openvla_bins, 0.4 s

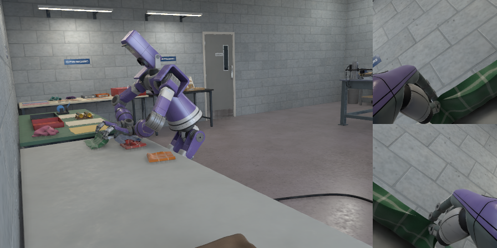R -597 64 2066, -69 68 -27, -55 -72 -42, 0, tips 20 51 120, 28 61 127, 4 52 124, -13 51 122. L -497 92 1886, -69 68 -27, 54 72 42, 0, tips 18 -50 119, 18 -63 126, 4 -58 124, -13 -54 122. Base. Camera 1257, -5 -98 -18

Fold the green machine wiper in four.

141 130 135 125 127 134 0 129 129 129 128 128 128 128 128 128 128 128 128 141 129 135 125 127 134 0 128 128 128 128 128 128 128 128 128 128 128 128 128 128 128
